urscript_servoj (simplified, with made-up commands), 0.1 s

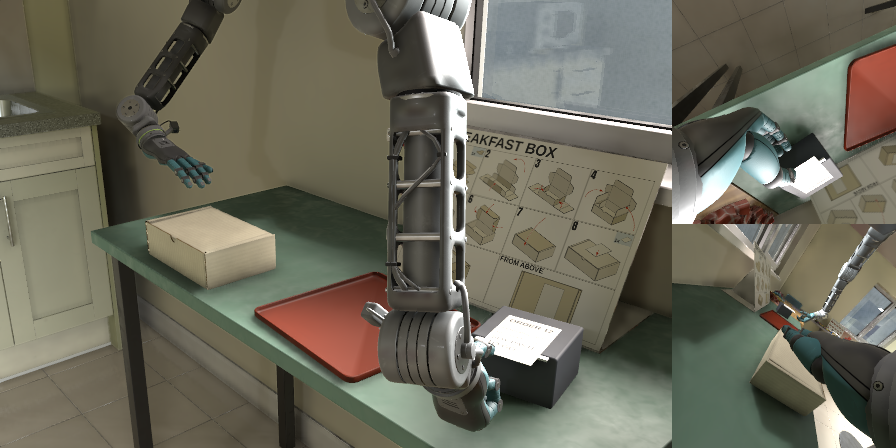R joints -50 42 -5 99 98 -63 -129, 54 -273 888, -6 30 -95, -16 94 31, 29, tips 55 104 75, 26 143 97, 4 153 102, -18 145 97. L joints 5 62 -78 43 113 -70 -14, -27 578 882, -92 -39 -7, -7 -1 100, 27, tips 15 -26 124, 23 -68 126, 6 -68 125, -10 -40 67. Torso joints 617. Base. Camera 507 1123 1330, -48 -81 -33, -86 51 0
right: servoj([-0.8789, 0.7392, -0.0808, 1.7286, 1.7074, -1.1040, -2.2472])
right: rq_move(177)
right: set_thumb([0.055, 0.104, 0.075])
right: set_index([0.026, 0.143, 0.097])
right: set_middle([0.004, 0.153, 0.102])
right: set_ring([-0.018, 0.145, 0.097])
left: servoj([0.0937, 1.0863, -1.3641, 0.7556, 1.9644, -1.2170, -0.2471])
left: rq_move(184)
left: set_thumb([0.015, -0.026, 0.124])
left: set_index([0.023, -0.068, 0.126])
left: set_middle([0.006, -0.068, 0.125])
left: set_ring([-0.010, -0.040, 0.067])
set_torso([0.617])
set_base([0.000, 0.000, 0.0000])

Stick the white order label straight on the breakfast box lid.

right: rq_move(176)
right: set_thumb([0.056, 0.104, 0.074])
right: set_ring([-0.019, 0.145, 0.097])
left: servoj([0.0883, 1.0725, -1.3653, 0.7364, 1.9650, -1.2278, -0.2552])
left: rq_move(216)
left: set_thumb([0.015, -0.033, 0.122])
left: set_index([0.023, -0.065, 0.125])
left: set_middle([0.006, -0.065, 0.124])
left: set_ring([-0.010, -0.040, 0.065])
set_base([0.000, 0.000, -0.0001])
